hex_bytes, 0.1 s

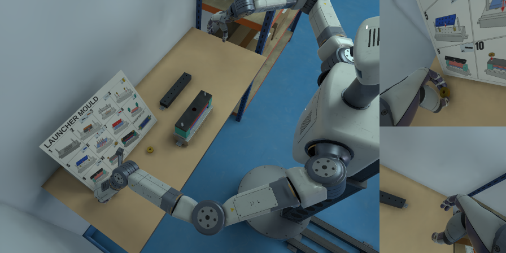R 127 803 974, 0 100 0, -69 0 73, 67, tips 15 6 124, 24 88 125, 7 88 125, -10 40 66, -21 39 60. L -323 1027 302, 0 100 0, 97 0 23, 22, tips 15 -29 124, 24 -66 125, 6 -66 125, -10 -40 59, -21 -39 53. Base. Camera 1045, 0 86 51, 100 0 0

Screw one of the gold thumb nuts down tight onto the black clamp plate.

8008008008008008004E18008008008008008008008008008008008008008008008448827B4800800800EDD800800800800800800800800800800800800800800800800800800
